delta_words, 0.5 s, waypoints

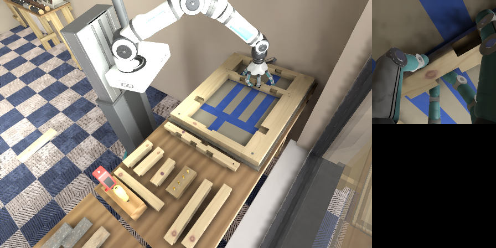R 311 855 976, 5 100 2, -60 4 -80, 32, tips 0 -27 146, 90 -29 145, 16 11 143, -14 21 146, -91 -32 143. Base. Camera 900, -9 77 63, 99 11 0

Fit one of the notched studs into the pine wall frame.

R down 2 tipaway 0 open 7t500495500i500500500m503504500r497503500l500500500
